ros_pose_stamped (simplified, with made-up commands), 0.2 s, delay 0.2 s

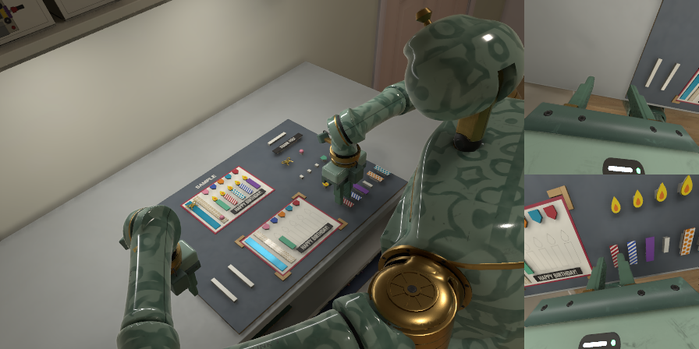R 351 -191 43, 0 0 -100, -26 -97 0, 21. L 493 270 110, 0 0 -100, -26 -96 0, 60. Base. Camera 35 591 893, 43 -60 -67, -85 -51 -8
right_pose: {position: {x: 0.3511, y: -0.1913, z: 0.0427}, orientation: {x: -0.991, y: 0.131, z: 0.001, w: 0.002}}
right_gripper: {position: 0.0210}
left_pose: {position: {x: 0.4934, y: 0.2696, z: 0.1097}, orientation: {x: 0.991, y: -0.133, z: 0.000, w: 0.002}}
left_gripper: {position: 0.0598}
base: {forward: 0.0000, left: 0.0000, turn_left: 0.000}

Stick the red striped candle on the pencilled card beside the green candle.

right_pose: {position: {x: 0.3487, y: -0.1982, z: 0.0356}, orientation: {x: -0.991, y: 0.132, z: 0.001, w: 0.000}}
right_gripper: {position: 0.0215}
left_pose: {position: {x: 0.4937, y: 0.2696, z: 0.1093}, orientation: {x: 0.991, y: -0.133, z: 0.000, w: 0.001}}
base: {forward: 0.0001, left: 0.0001, turn_left: 0.000}
